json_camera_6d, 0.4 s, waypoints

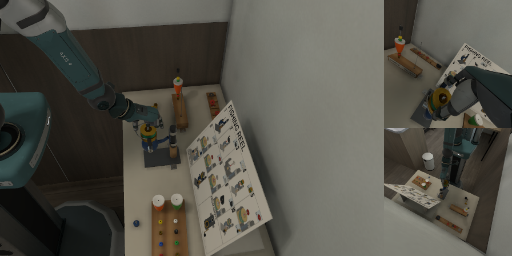R -148 -5 1004, -5 49 87, 99 -7 10, 48, tips 15 4 126, 15 91 127, 7 44 68. Base. Camera 973, 4 -63 -77
{"arm": {"position": [-0.148, -0.005, 1.004], "rotation": [-0.110, -0.868, 0.484, 0.992, -0.070, 0.100], "gripper": 0.048, "thumb": [0.015, 0.004, 0.126], "index": [0.015, 0.091, 0.127], "middle": [0.007, 0.044, 0.068]}, "base": [0.000, 0.000, 0.000]}

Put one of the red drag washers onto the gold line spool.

{"arm": {"position": [-0.148, -0.005, 1.005], "rotation": [-0.109, -0.868, 0.485, 0.993, -0.069, 0.100], "gripper": 0.070, "thumb": [0.015, -0.013, 0.123], "index": [0.015, 0.105, 0.123], "middle": [0.007, 0.044, 0.074]}, "base": [0.000, 0.000, -0.001]}
